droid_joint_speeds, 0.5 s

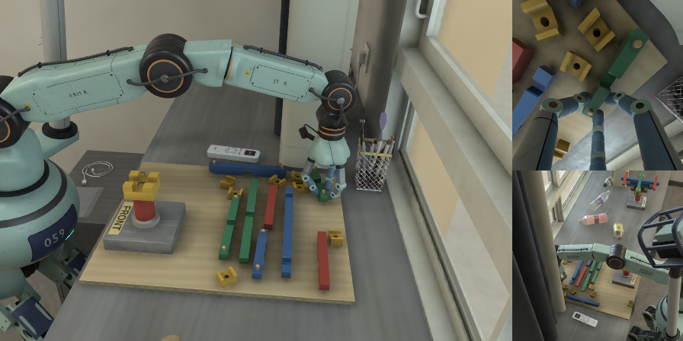R joints -26 57 38 -5 75 -3, 599 305 839, 1 1 -100, 87 50 1, 24, tips 0 -20 148, 16 11 148, -17 11 147. Torso joints 186. Base. Camera 801 -591 1466, -33 77 -54, 91 41 3

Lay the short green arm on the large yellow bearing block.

[0.00, -0.06, 0.01, 0.00, 0.05, 0.00, 0.89, 0.000, 0.053, -0.038, -0.050, -0.036, -0.041, 0.059, -0.033, -0.049, 0.000, 0.000, 0.000, 0.000]
